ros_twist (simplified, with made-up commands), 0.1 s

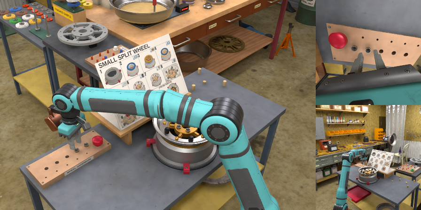R 643 550 42, 0 0 -100, -62 79 0, 31. Base. Camera -378 736 986, 70 -38 -60, -46 -89 2

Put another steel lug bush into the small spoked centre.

twist: {linear: {x: 0.003, y: -0.002, z: -0.061}, angular: {x: 0.00, y: 0.00, z: 0.00}}
gripper: {position: 0.031}
cmd_vel: {linear: {x: 0.000, y: 0.000}, angular: {z: 0.00}}
